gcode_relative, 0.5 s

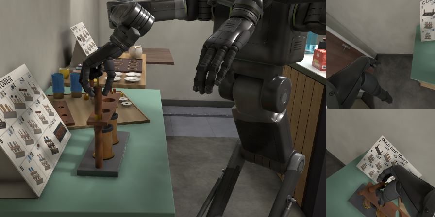R 567 -144 254, 0 -1 -100, 80 -60 0, 20, tips 14 29 124, 24 64 125, 5 64 125, -10 43 56, -22 41 51. L 512 201 343, 0 0 -100, -100 0 0, 96, tips 15 12 123, 21 -106 124, 4 -106 125, -13 -107 122, -28 -104 102. Base. Camera 1140 632 528, -70 -65 -31, -69 72 4

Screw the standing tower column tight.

T1 G91 G1 X-0.7 Y-0.8 Z0.0 A0.5 B0.0 C53.4 S25.8
T1 M100 (thumb) 1.0 -1.9 0.0
T1 M100 (index) 0.0 1.2 0.0
T1 M100 (middle) 1.0 2.5 0.1
T1 M100 (ring) 0.0 -0.8 4.8
T1 M100 (little) -0.6 -1.9 4.9
T2 G91 G1 X-0.3 Y-0.8 Z0.3
